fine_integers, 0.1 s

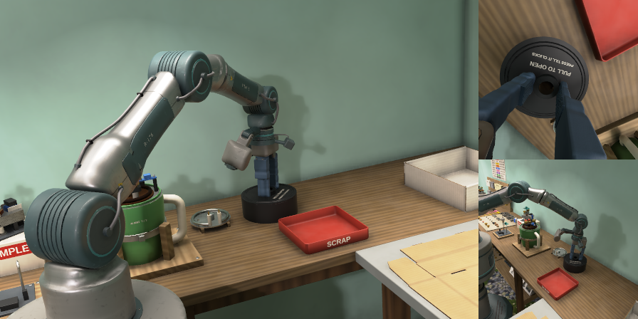R 692 -227 70, -9 2 -100, -95 29 9, 41. Camera -866 -457 681, 93 17 -31, 15 -98 -10
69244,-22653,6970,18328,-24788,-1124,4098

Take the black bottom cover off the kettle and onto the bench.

69181,-22677,7011,18337,-24781,-1136,5512
